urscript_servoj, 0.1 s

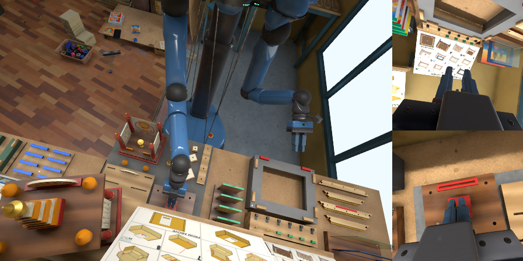R joints -18 46 46 -11 -59 20, 784 -23 895, 57 1 -82, 2 -100 0, 6. L joints 46 0 140 27 -85 160, 452 458 1069, 84 22 -50, -25 97 0, 21. Torso joints 662. Base. Camera 887 -9 1822, -47 1 -89, -22 97 13
servoj([-0.3191, 0.8108, 0.8028, -0.1972, -1.0371, 0.3529]) # right
rq_move(240) # right
servoj([0.8115, -0.0083, 2.4480, 0.4771, -1.4776, 2.7938]) # left
rq_move(199) # left
set_torso([0.662])
set_base([0.000, 0.000, 0.0000])

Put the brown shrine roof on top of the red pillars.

servoj([-0.3217, 0.8023, 0.8216, -0.2025, -1.0430, 0.3543]) # right
rq_move(255) # right
servoj([0.8132, -0.0095, 2.4488, 0.4787, -1.4773, 2.7927]) # left
rq_move(200) # left
set_base([0.000, 0.000, 0.0001])
